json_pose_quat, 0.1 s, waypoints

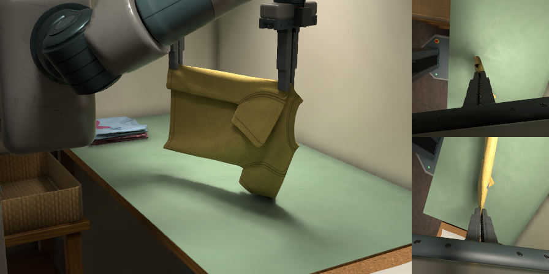R 518 -147 1065, 0 0 -100, 95 30 0, 4. L 415 172 1066, 0 1 -100, 95 31 0, 3. Base. Camera -209 -1188 1332, 44 85 -29, 89 -46 0
{"right": {"position": [0.518, -0.147, 1.065], "rotation": [0.001, -0.590, -0.808, 0.000], "gripper": 0.004}, "left": {"position": [0.415, 0.172, 1.066], "rotation": [0.001, -0.589, -0.808, -0.004], "gripper": 0.003}, "base": [0.000, 0.000, 0.000]}

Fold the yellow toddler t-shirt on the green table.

{"right": {"position": [0.563, -0.162, 1.104], "rotation": [0.001, -0.506, -0.863, 0.001], "gripper": 0.001}, "left": {"position": [0.400, 0.131, 1.105], "rotation": [0.002, -0.505, -0.863, -0.001], "gripper": 0.000}}
